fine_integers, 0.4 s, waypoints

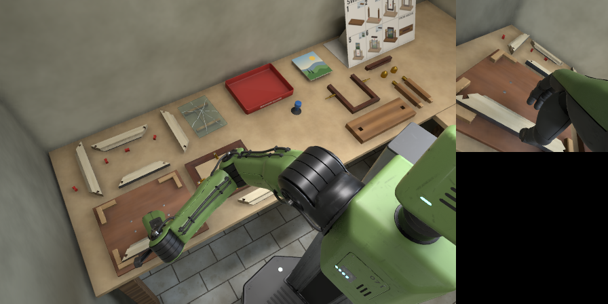R 315 -466 899, 0 -7 -100, -24 -97 7, 42, tips 15 18 124, 23 76 126, 6 76 126, -10 40 66. Base. Camera 393 -52 1922, -37 -40 -84, -75 67 1
31544,-46616,89856,30484,-3735,100,4219,1458,1837,12431,2342,7553,12555,602,7559,12555,-1025,4031,6597,0,0,0

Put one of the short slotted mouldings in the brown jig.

31525,-46612,89905,30508,-3735,7,4199,1464,1811,12432,2389,7540,12541,598,7479,12552,-1025,4031,6608,93,0,-34
